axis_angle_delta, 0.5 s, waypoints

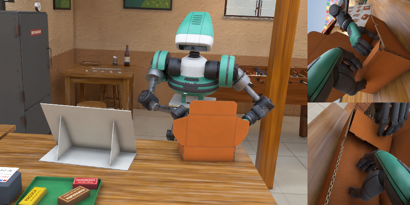R 511 115 797, 2 1 -100, -7 100 1, 52, tips 15 13 124, 21 80 125, 4 80 125, -12 81 121, -27 83 109. L 488 264 859, 58 -13 -81, -29 89 -36, 29, tips 15 -26 123, 21 -70 125, 4 -72 125, -13 -69 122, -27 -70 110. Base. Camera 2089 284 1461, -93 -24 -26, -26 96 4

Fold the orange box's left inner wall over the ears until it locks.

right position: 0.0 -0.1 -1.6; rotation: 0.51 0.63 0.59 0.7; gripper: 3.7; thumb: -0.2 1.1 -0.1; index: 0.1 -0.2 0.0; middle: 0.0 0.0 0.0; ring: 0.0 0.0 0.0; little: 0.0 -0.1 0.0
left position: 1.3 0.8 -1.9; rotation: 0.91 -0.37 0.17 20.4; gripper: 0.9; thumb: 0.1 -0.8 -0.1; index: 0.0 0.5 -0.1; middle: 0.0 0.4 0.0; ring: 0.0 0.4 0.0; little: -0.1 0.4 0.0
